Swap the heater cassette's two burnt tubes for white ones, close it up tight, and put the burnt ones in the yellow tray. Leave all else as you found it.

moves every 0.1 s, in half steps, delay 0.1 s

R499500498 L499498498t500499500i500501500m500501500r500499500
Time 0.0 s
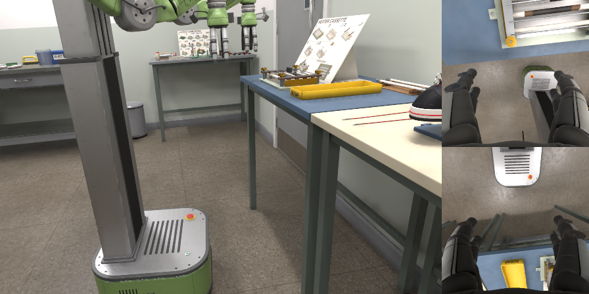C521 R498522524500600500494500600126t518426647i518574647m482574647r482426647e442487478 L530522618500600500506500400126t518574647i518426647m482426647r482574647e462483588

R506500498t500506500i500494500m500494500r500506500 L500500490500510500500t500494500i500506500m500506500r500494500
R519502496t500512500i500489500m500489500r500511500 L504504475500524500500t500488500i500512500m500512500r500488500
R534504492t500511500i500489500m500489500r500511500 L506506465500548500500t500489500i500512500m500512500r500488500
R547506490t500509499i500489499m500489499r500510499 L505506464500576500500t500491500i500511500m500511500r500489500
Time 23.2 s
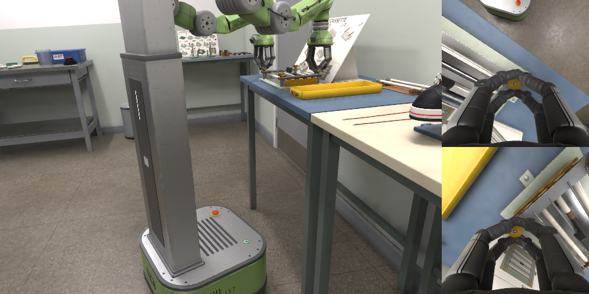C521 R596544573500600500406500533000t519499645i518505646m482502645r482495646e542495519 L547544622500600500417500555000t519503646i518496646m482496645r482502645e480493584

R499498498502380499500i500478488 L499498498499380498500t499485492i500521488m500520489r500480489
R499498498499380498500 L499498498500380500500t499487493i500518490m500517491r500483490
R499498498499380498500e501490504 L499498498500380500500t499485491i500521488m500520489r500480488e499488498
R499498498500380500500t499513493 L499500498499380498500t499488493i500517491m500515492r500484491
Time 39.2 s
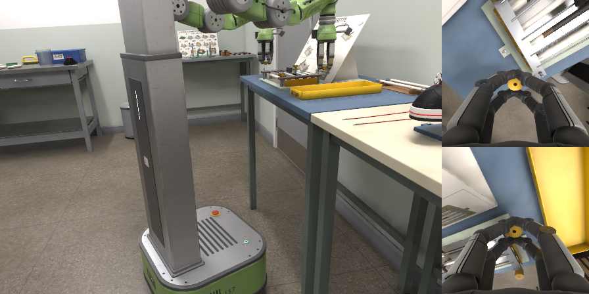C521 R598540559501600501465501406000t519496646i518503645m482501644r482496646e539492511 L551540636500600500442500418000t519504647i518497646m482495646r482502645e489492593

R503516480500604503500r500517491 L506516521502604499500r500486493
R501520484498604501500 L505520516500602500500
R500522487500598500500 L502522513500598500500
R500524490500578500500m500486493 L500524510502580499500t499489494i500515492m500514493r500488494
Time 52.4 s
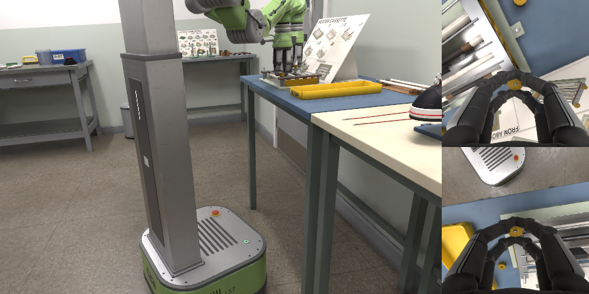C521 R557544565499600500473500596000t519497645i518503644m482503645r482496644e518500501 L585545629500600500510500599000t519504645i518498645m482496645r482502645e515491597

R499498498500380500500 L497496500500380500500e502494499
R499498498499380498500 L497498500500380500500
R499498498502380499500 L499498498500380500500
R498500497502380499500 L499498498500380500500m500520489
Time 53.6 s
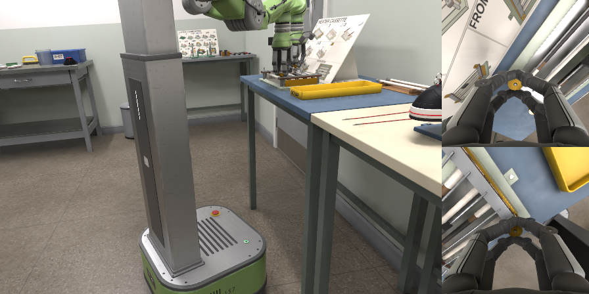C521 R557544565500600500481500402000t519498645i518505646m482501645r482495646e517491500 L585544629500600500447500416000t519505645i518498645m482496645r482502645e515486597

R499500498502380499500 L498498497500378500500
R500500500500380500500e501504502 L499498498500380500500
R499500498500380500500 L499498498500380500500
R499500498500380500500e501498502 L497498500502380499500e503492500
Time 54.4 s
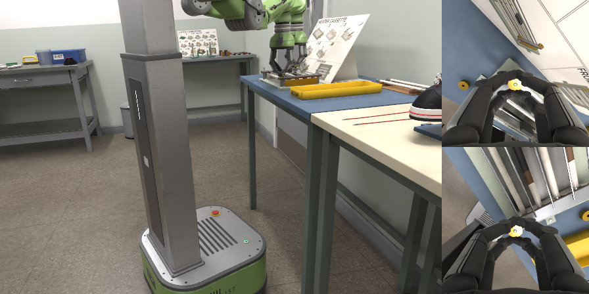C521 R557544565500600500598500478000t519497645i518505645m482501644r482494646e517491500 L585544629500600500583500444000t519505646i518498645m482495645r482502645e515483597

R497496500500574500500t499487502i500511501m500515502r500490501e504516505 L499496498500574500500t500511501i500486502m500489501r500514502e503486500
R497496500500608500500t499487503i500513502m500516503r500487502 L499494498499608498500t499513502i500485502m500487502r500515502
R499498498500618500500i500511502m500513502 L496496498500618500500t499507501i500488501m500488502r500513501
R499498498500620500500t500498501i500505501m500504501r500497501e504508505 L497498500502620499500t500502500i500496500m500495501r500504500e501520502
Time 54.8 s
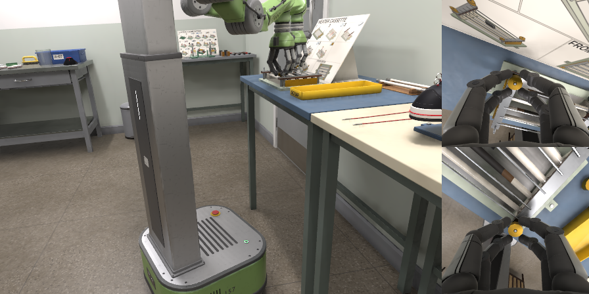C521 R557544565500600500562500421016t518484647i518516646m482516647r482484647e518495500 L585544629500600500529500404017t518517647i518484646m482484646r482516646e515482597

R500500500500620500500i500501500 L499500498500620500500t500499500i500500501m500500501
R499500498500620500500t500501500i500498500m500498500r500501500 L497500500500620500500i500502500m500502500r500498500
R499498498500620500500 L499496498500620500500
R499500498500620500500 L499500498500620500500
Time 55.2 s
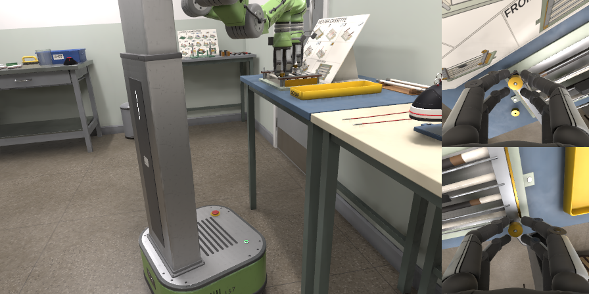C521 R557544565500600500477500403016t518484647i518516647m482517647r482484647e518498501 L585544629500600500443500417016t518516647i518484647m482483647r482517646e514486597

R499498498500620500500 L499498498500620500500
R497498500500618500500 L497498500500620500500
R497500500498618501500 L497498500500620500500
R499500498498620501500 L497500500500620500500
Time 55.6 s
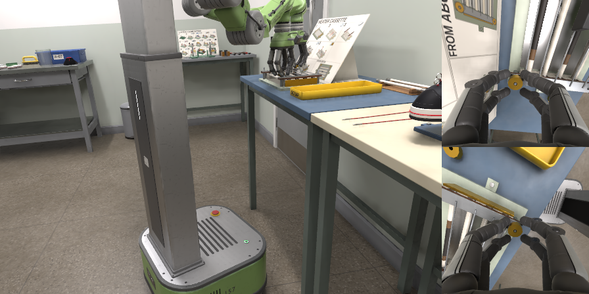C521 R557544565500600500410500457015t518484647i518516647m482516647r482484647e518502502 L585544629500600500400500493016t518516647i518484646m482484647r482516646e515488597

R500498500500620500500e504510505 L499498498500618500500e504502502
R499498498500620500500 L499498498500618500500
R499498498500620500500 L499498498500620500500
R499500498500620500500e501496502 L498498497500620500500
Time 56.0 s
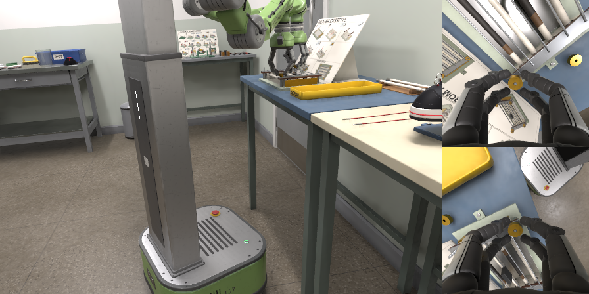C521 R557544565500600500410500544015t518484647i518516647m482516647r482484647e519505503 L585544629500600500432500573016t518516647i518484646m482484647r482516646e515489597

R499500498500618500500e500486500 L499498498500620500500
R499500498500618500500 L499498498502620499500
R497500500500620500500e502502503 L496500498502620499500
R499498498500620500500 L499498498500620500500
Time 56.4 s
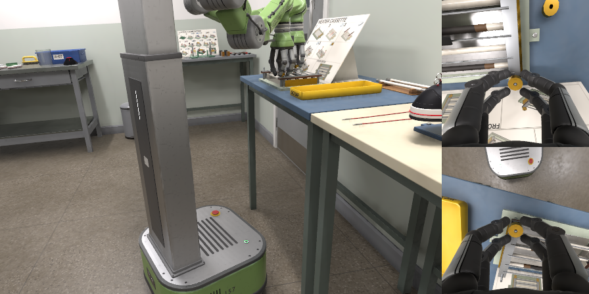C521 R557544565500600500477500597015t518484647i518516647m482516647r482484647e519504502 L585544629500600500514500599016t518516647i518484646m482484647r482516646e515491597

R499498498500620500500e501498502 L499498498500620500500
R499498498500620500500t500506500i500495500m500494500r500505500e500496500 L499498498500620500500t500495500i500504500m500505500r500496500
R497500500501620502500e500496500 L497498500500620500500e504504502
R499500498500620500500t500506500i500495500m500494500r500505500 L496498498500620500500t500495500i500504500m500505500r500496500
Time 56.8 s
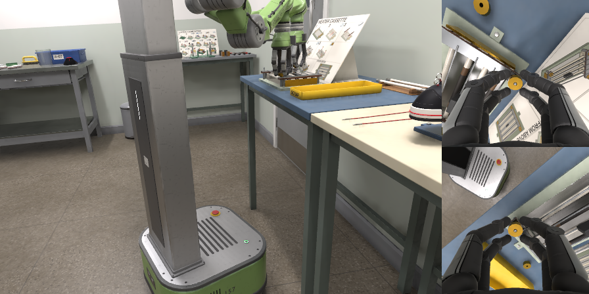C521 R557544565500600500562500579008t518489647i518513647m482513647r482487647e519504502 L585544629500600500586501551010t518512647i518486646m482487647r482514646e515492598

R499500498500620500500t500506500i500494500m500494500r500506500 L499498498502620499500t500495500i500505500m500505500r500495500
R499502498502594499500t500506500i500494500m500494500r500506500 L499502498502592499500t500495500i500505500m500505500
R499500498502546499500i500494500m500494500r500506500 L499500498500546500500t500495500i500505500m500505500r500495500
Rt500505498i500495498m500494498r500505498 Lt500496500i500505500m500505500r500495500
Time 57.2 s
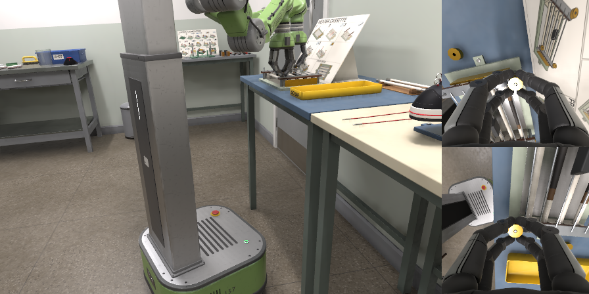C521 R557544565500600500597500525000t518493648i518507647m482508648r482492647e519507503 L585544629500600500599500489000t518507647i518491647m482492647r482509647e515493597

Rt500510494i500488493m500487493r500512493 Li500505500r500495500
Rt500513493i500484491m500483490r500516491 Lt500496498i500505498m500506497r500496498
R499498498500474500500m500484491 L497500500500472500500t500491495i500513493m500514493r500488493
R499498498500426500500t500512494i500484492m500484492 L497500500500426500500t500485491i500521487m500521487r500480488
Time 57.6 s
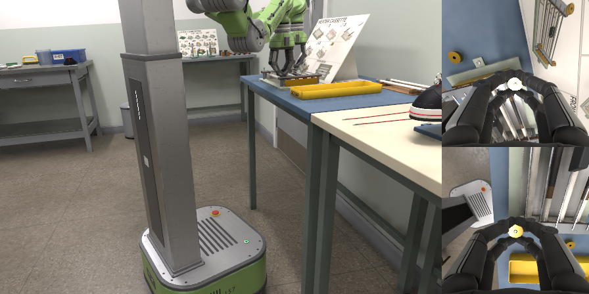C521 R557544565500600500595500532000t519495647i518506646m482506646r482495646e519507503 L585544629500600500600500496000t519505647i518493647m482494646r482507646e515492597

R499498498500392500500t500513494i500483492m500483492r500516493 L499498498500392500500t500483491i500523487m500523487r500478488
R499496498500380500500t499511494i500484492m500484492r500515492 L499496498502380499500i500519490m500519489
R499498498500380500500t499513493i500481490m500483490r500518490 L499496498500380500500t499486493
R499498498500380500500t499513493i500479488m500481489r500520489 L497496500500380500500
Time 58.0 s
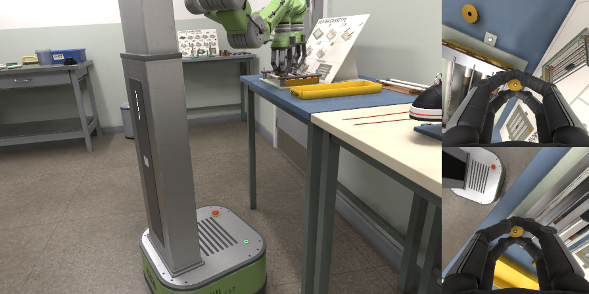C521 R557544565500600500539500592000t519499645i518505646m482502645r482496645e519503502 L585545629500600500570500572000t519503646i518497645m482496645r482503644e515491597

R499498498502380499500 L497496500500380500500
R499498498502380499500e496474495 L499496498500380500500m500521488e501494502
R499498498500380500500 L499496498500380500500
R499498498499380498500 L497496500500380500500
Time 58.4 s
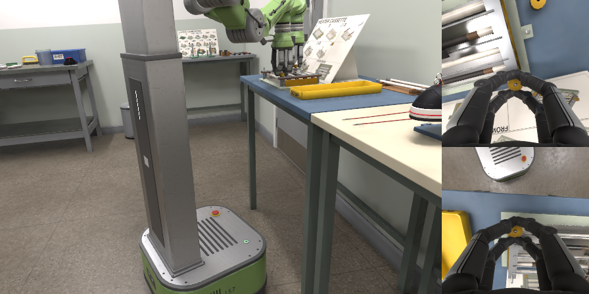C521 R557544565499600500452500588000t519499645i518505646m482502645r482496646e518498501 L585545629500600500488500599000t519504646i518497645m482496646r482502644e515489597

R499498498502380499500i500479488 L497498500500380500500
R499498498500380500500 L497498500500380500500
R499498498500380500500 L498496497500380500500
R499500498502380499500t499513493i500477488r500521488 L499498498500380500500
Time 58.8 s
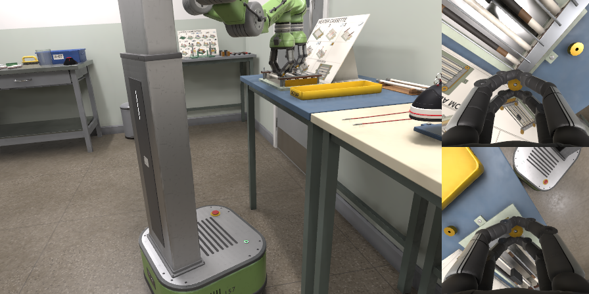C521 R557544565499600500402499518000t519499645i518506646m482502645r482496646e518495500 L585544629500600500415500553000t519504646i518497645m482496646r482502644e515487597

R498500497502382499500 L499498498500380500500
R498498497499380498500i500477487 L496496498500380500500
R499500498499380498500m500481489e501498502 L499498498500380500500
R499500498500380500500 L499498498500380500500
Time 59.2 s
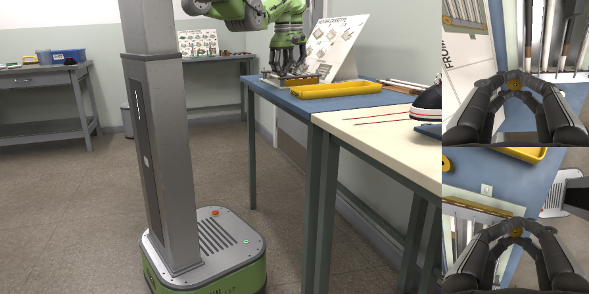C521 R557544565500600500424500435000t519500645i518507647m482502645r482495646e517492500 L585545629500600500406500467000t519504646i518497645m482496646r482502644e514484597

R498498497500380500500e501504502 L496498498500380500500t499484491
R499500498500380500500 L497498500500380500500
R499500498500380500500e500502500 L499498498500380500500
R499498498502380499500e500506500 L499498498500380500500e503492500
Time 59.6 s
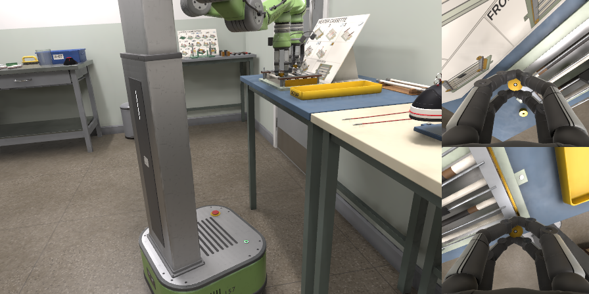C521 R557544565500600500504500400000t519500645i518506647m482501645r482494646e517492500 L585544629500600500467500406000t519504646i518497645m482496646r482502644e514481597

R499500498500380500500 L499498498500380500500
R499500498500380500500e501500502 L499498498500380500500
R499500498500380500500e501506502 L499498498500380500500
R499498498500380500500 L499498498500380500500
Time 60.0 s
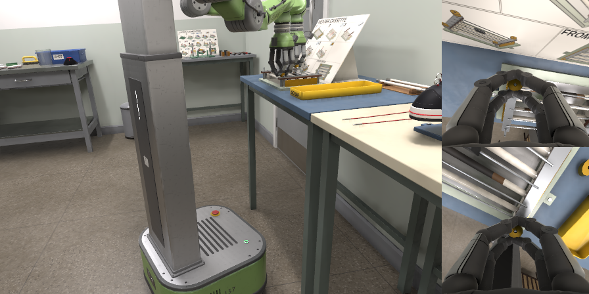C521 R557544565500600500580500440000t519500645i518507647m482501644r482494647e517492500 L585544629500600500553500415000t519504646i518497645m482496646r482502644e514478597

R499498498500406500500t499510494i500478488m500485491r500521488 L497498500500406500500t500487493i500516491m500519489r500485492
R499498498501454502500t499500498i500490494m500497497r500509494 L497496500500454500500t500497497i500505496m500507495r500496497
R499496498501514502500t499488501i500504499m500510501r500496499 L499496498500514500500t499508500i500492501m500493500r500509502
R499496498500572500500t499485502i500510500m500515502r500490500 L499496498500574500500t499512500i500487502m500488501r500513502
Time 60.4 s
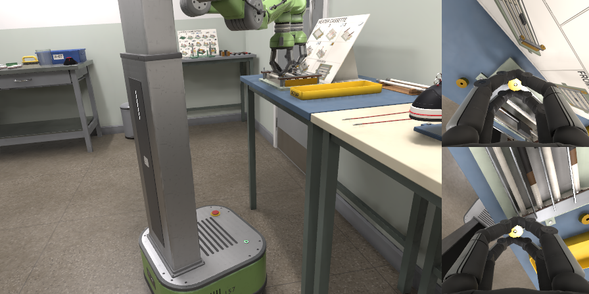C521 R557544565499600500596501472000t519497644i518505645m482502644r482495645e517491500 L585545629500600499579500439000t519504645i518497644m482496645r482504644e514476597

R497496500500608500500t499485503i500512502m500516503r500488502e501508502 L499494498502608499500t499514502i500485503m500486502r500514503e503518500
R497498500500620500500t500491501i500509501m500512502r500489501 L496496498502620499500t500508501i500489502m500488502r500512502
R499498498500620500500t500497500i500503500m500504501r500496500 L498498497500620500500t500502501i500496501m500495501r500504501
R499498498500620500500t500501500r500499500 L499500498500620500500t500499500i500501500m500499500r500500499
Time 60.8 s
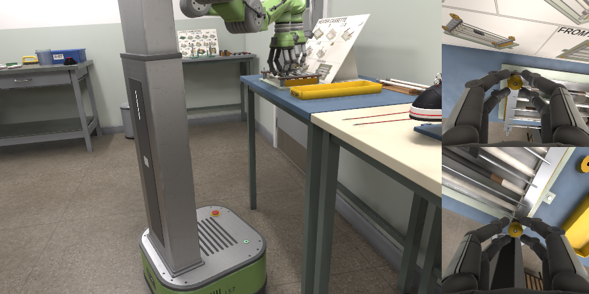C521 R557544565500600501543501410018t518483647i518516646m482518647r482482646e518494500 L585544629500600500507500400019t518518647i518482647m482482647r482518647e514479597

R499500498498622501500m500498500r500502500 L499500498500620500500i500502500m500502500r500498500
R499500498498620501500e505508506 L497500500500620500500e504520502
R497500500500620500500m500499500 L499498498500620500500r500499500
R499500498499620498500 L497498500500620500500
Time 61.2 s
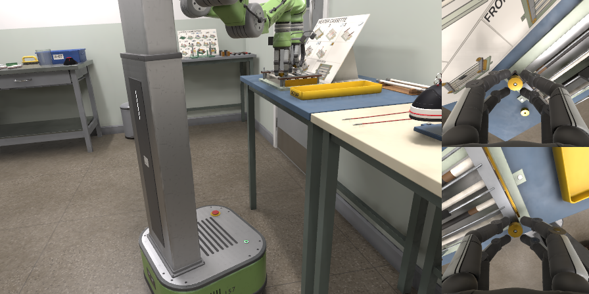C521 R557544565500600500456500410016t518484647i518516646m482516647r482484646e518497501 L585544629500600500427500432016t518516647i518484647m482484647r482516647e514483597

R499498498500620500500 L499496498500620500500
R499498498500620500500 L497498500500620500500
R499498498500620500500 L499498498500620500500
R497500500500620500500 L499500498500620500500
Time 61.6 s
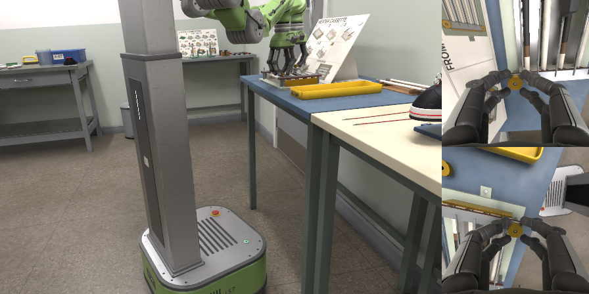C521 R557544565500600500402500478016t518484647i518516646m482516647r482484646e518502501 L585544629500600500401500515016t518516647i518484647m482484647r482516647e515486597

R497500500500618500500 L499500498500620500500
R500498500498618501500e505506506 L497498500502620499500e504502502
R499498498500620503500e502496503 L499498498502620499500
R499500498500620500500 L498498497500620500500
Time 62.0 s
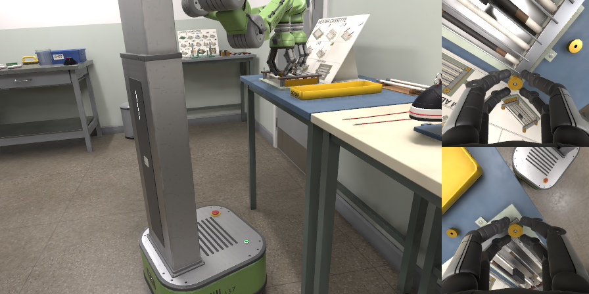C521 R557544565500600500422500562016t518484647i518516646m482516647r482484646e519504502 L585544629500600500450500586016t518516647i518484647m482484647r482516647e514487597

R499500498500620500500e501502502 L498498497500620500500
R500498500500620500500 L497498500500620500500
R499500498500620500500e500496500 L497500500500620500500
R497500500500620500500e499494498 L499498498500620500500
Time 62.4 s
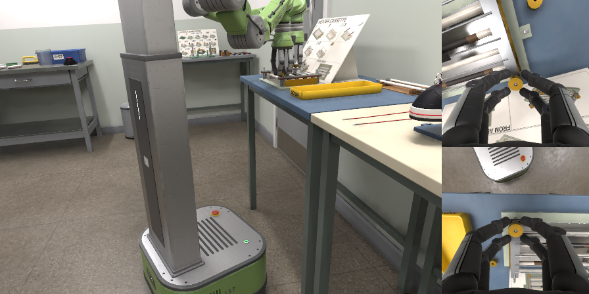C521 R558544565500600500499500600016t518484647i518516646m482516647r482484646e519504503 L585544629500600500536501593016t518516647i518484647m482484647r482516647e515489597

R496498498500620500500t500505500i500496500m500495500r500505500e500496500 L499496498502620499500t500495500i500506500m500506500r500495500e504504502
R498498497500620500500 L498498497502620499500
R499498498502620499500t500505500i500496500m500495500e501504502 L499498498500620500500t500495500i500506500m500506500r500495500
R499502498500620500500t500505500i500496500m500495500r500505500 L499502498500620500500t500495500i500506500m500506500r500495500
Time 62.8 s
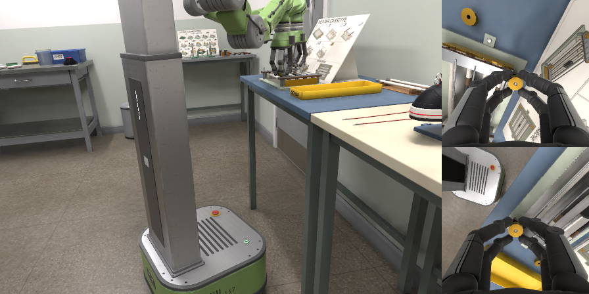C521 R557544565500600500578500563008t518489647i518513646m482512647r482488646e519505502 L585544629500600500595500530006t518512647i518489647m482489647r482511647e515491597

R499502498500594500500t500505500i500496500m500495500r500505500 L497500500500592500500t500495500i500506500m500506500r500495500
R500500500502546499500t500505500i500496500m500495500r500505500 L497500500500546500500t500495500m500506500r500495500
Rt500504500i500496500m500495500r500505500 Lt500499500i500503499m500502499r500499500
R499498498500500500500t500501499i500496500 Lt500494497i500511495m500510495r500491496
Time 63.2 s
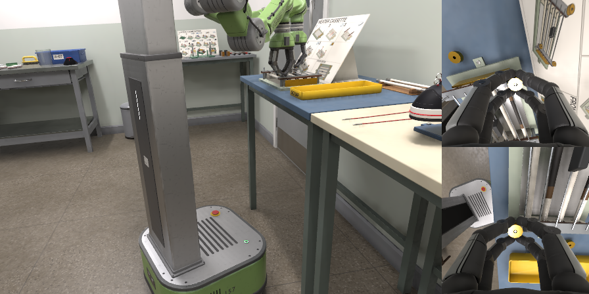C521 R557544565500600500597500525000t518493647i518509647m482507647r482493647e519507503 L585544629500600500599500488000t518507647i518493648m482493648r482508647e515491597

Ri500495500m500499499 Lt500490494i500517491m500516491r500484492
Rt500508496i500492496m500490495r500509495 Li500517491r500484492
R499500498500472500500t500514494i500485492m500482491r500517491 L499498498500472500500t500490495m500515492r500484492
R499500498500426500500t500517492i500481489m500478488r500521488 L499498498502426499500m500514493r500485493
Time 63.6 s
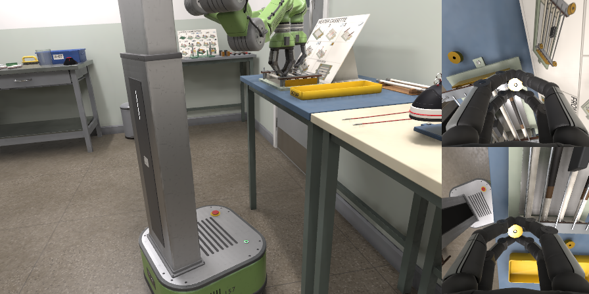C521 R557544565500600500595500533000t518494646i518506646m482506647r482495646e519506503 L585545629499600500600500496000t519506646i518495646m482496646r482507646e515491597

R499498498500392500500t500515493i500483491r500519490 L499498498502392499500i500516492m500515493r500485493
R499496498500382500500m500483491 L499496498500382500500t500492496i500514492m500514493r500487493
R499498498500380500500t499510495 L499496498500380500500t499490495i500516491m500516492r500485492
R499498498502380499500 L500496500500380500500
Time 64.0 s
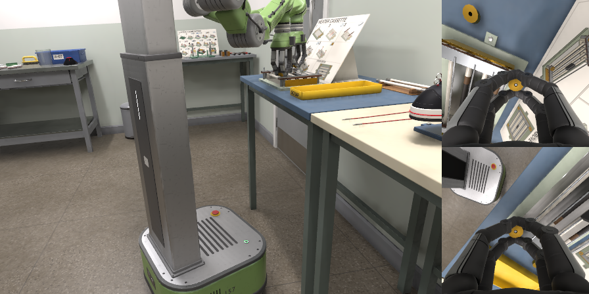C521 R557544565500600500539500592000t519500645i518506646m482502645r482496646e519503502 L585545629500600500570500571000t519504645i518498645m482497645r482503645e515489597

R499498498502380499500e496476495 L500496500500380500500e504492502
R499498498500380500500 L497496500500380500500
R497498500500380500500 L497498500500378500500
R497498500500380500500 L497498500500380500500i500516491
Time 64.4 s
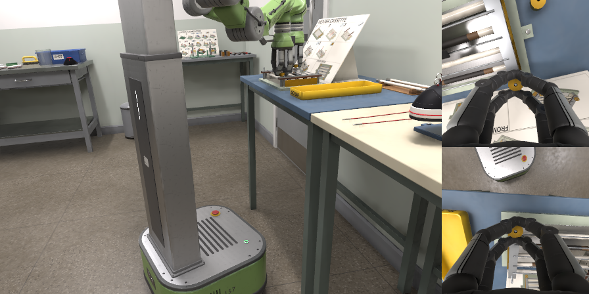C521 R557544565500600500453500588000t519500645i518506646m482502645r482495646e518498501 L585545629500600500488500599000t519504645i518498645m482496646r482503645e515488597

R499498498500380500500 L497498500500380500500
R499498498500380500500 L497498500500380500500
R499498498500380500500 L497498500500380500500r500486493
R499498498502380499500r500518491 L497498500500380500500
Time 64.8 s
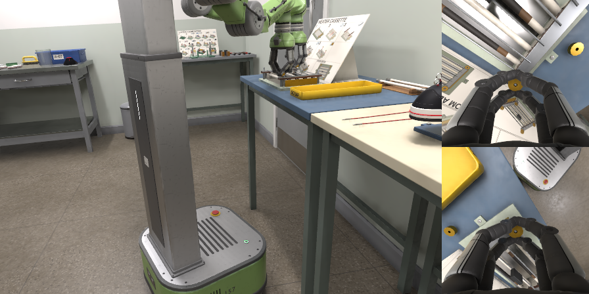C521 R557544565499600500402499518000t519500645i518506646m482502645r482495646e518494500 L585544629500600500415500553000t519504645i518498645m482496646r482503645e514485597

R498498497502380499500e499494498 L497498500500380500500e501492502
R499498498499380498500 L496498498500380500500
R499498498499380498500e502500503 L497498500498380501500
R499500498500380500500 L497498500498380501500
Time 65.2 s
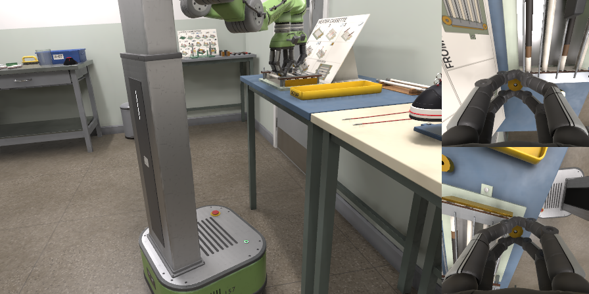C521 R557544565500600500424500435000t519500645i518506646m482502645r482495647e518493500 L585544629500600500406500467000t519504645i518497646m482496646r482503645e514482597

R499500498500380500500e501504502 L496498498500380500500
R499498498502380499500 L496498498500380500500
R499498498502380499500m500485492e500502500 L499498498500380500500
R499498498500380500500e501508502 L499498498500380500500
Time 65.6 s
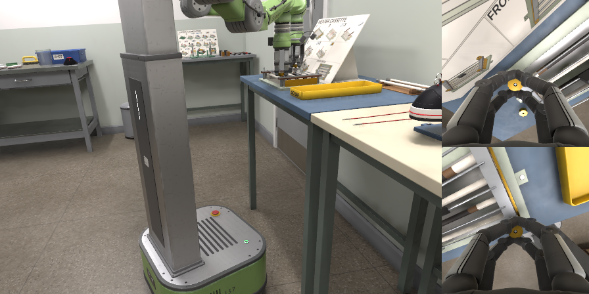C521 R557544565500600500504500400000t519500645i518506646m482501645r482494647e517493500 L585544629500600500467500406000t519504645i518498645m482496646r482503645e515478597

R499500498500380500500e504508505 L498498497500380500500e500490500
R499500498500380500500e500504500 L498498497500380500500e500502500
R499498498500380500500 L498498497500380500500
R499500498500380500500e502490503 L499498498500380500500e500492500
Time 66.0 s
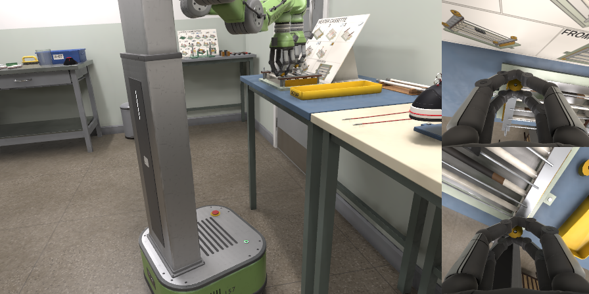C521 R557544565500600500580500440000t519500645i518506646m482501645r482494647e518493500 L585544629500600500553500415000t519504645i518498645m482496646r482503645e515476597

R499498498502406499500t499507496i500485493m500488493r500517491 L499498498502406499500t500492496i500513493m500515492r500488494
R499498498502454499500t499498499i500495497m500498498r500507495 L499496498502454499500t500499498i500503497m500504496r500498497
R499498498500514500500t499488501i500506500m500510501r500495499 L499496498500514500500t500508501i500491501m500492500r500509501
R499496498500574500500t499485502i500510501m500515502r500490500 L499496498500574500500t499511502i500486502m500488501r500513502
